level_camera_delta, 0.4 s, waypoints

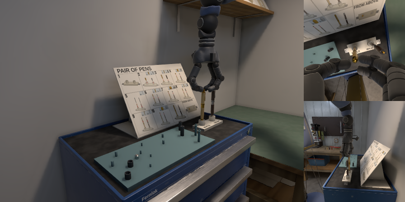R 214 149 780, 0 100 0, 93 0 37, 15, tips 0 -19 159, 15 18 160, -15 18 160. Base. Camera 312, -1 23 97, 100 2 0

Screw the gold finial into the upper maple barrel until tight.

R505501504501414500501t500500500i500500500m500500500 B500500500
